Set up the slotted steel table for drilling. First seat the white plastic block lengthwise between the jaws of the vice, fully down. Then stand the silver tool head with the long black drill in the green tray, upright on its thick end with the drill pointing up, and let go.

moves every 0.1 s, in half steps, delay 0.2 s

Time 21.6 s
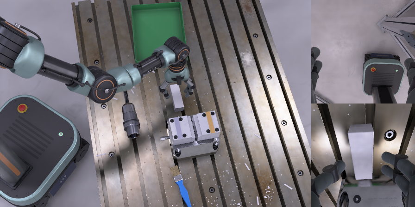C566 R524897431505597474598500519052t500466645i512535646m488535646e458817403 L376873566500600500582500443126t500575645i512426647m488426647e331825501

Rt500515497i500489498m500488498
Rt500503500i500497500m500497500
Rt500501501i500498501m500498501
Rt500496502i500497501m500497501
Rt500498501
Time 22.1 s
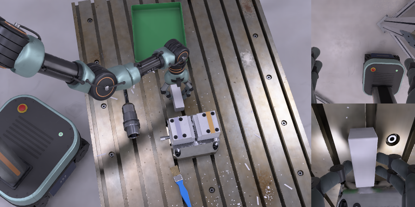C566 R524900432505597474598500519034t500475644i512527646m488526646e458817406 L376873566500600500582500443126t500575645i512426647m488426647e331825501

Ri500495500m500495500
Ri500495500m500495500
Ri500495500m500495500
Ri500495500m500495500
Rt500506499i500496499m500496499
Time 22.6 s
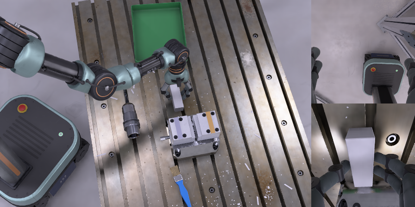C566 R524900432505597474598500519032t500472646i512522647m488522647e458817405 L376873566500600500582500443126t500575645i512426647m488426647e331825501

Rt500518494i500489496m500489496
Rt500529488i500481492m500481492
R497494499t500531486i500478491m500478491
R497482499t500531486i500477490m500477490
R499466498t500530487
R499448498
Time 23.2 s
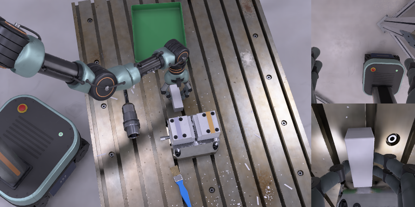C566 R524900432505597474598500519028t500475645i512520646m488520646e458817405 L376873566500600500582500443126t500575645i512426647m488426647e331825501

R497436499
R497454499
R497482499
hold
hold
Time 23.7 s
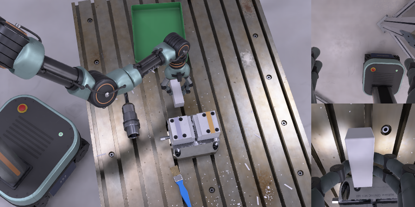C566 R524889431505597475598500519027t500475645i512520646m488520646e458817399 L376873566500600500582500443126t500575645i512426647m488426647e331825501

R500468493
R502438485501500497500
R510418466501500495500
R516414449501500495500
R519412439501500495500
